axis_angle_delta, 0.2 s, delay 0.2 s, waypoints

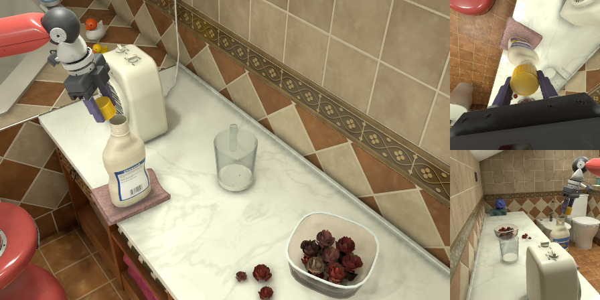R 438 -184 316, 22 -10 -97, 79 60 12, 49. Camera 99 -1112 1004, 45 61 -65, 80 -60 0

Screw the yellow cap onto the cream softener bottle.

position: 0.3 -0.2 -0.3; rotation: -0.18 0.05 -0.98 0.5; gripper: 3.9
